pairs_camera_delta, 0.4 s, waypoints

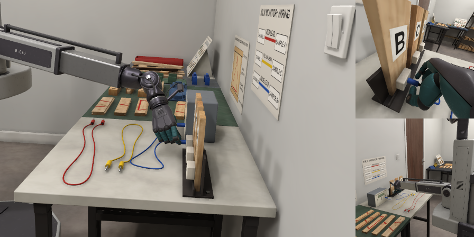R 7 82 1246, 42 87 25, -1 28 -96, 7, tips 17 29 104, 18 67 105, 6 36 82, -8 31 76, -18 32 66. Base. Camera 467, 6 -96 -28

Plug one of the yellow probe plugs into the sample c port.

position x=-19 y=-19 z=-11 rotation rx=-0.5 ry=+9.8 rz=+2.2 grip=-1 thumb thumb_x=+0 thumb_y=+0 thumb_z=+0 index index_x=+0 index_y=+0 index_z=+0 middle middle_x=+0 middle_y=+0 middle_z=+3 ring ring_x=+0 ring_y=+0 ring_z=+1 little little_x=+0 little_y=+0 little_z=+4 | base forward=+0 left=+1 turn_left=+0.0
